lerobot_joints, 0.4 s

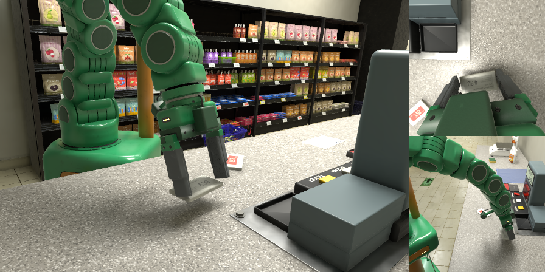R joints -55 5 22 28 -58 13 20, 481 413 55, 19 28 -94, 83 -55 0, 86. Camera 948 465 266, -95 -11 -28, -12 99 4
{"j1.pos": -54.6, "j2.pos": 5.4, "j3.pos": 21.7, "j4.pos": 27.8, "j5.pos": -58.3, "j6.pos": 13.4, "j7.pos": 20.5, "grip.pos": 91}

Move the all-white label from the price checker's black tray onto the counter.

{"j1.pos": -42.2, "j2.pos": 3.4, "j3.pos": 25.9, "j4.pos": 30.4, "j5.pos": -64.4, "j6.pos": 14.2, "j7.pos": 8.5, "grip.pos": 77}
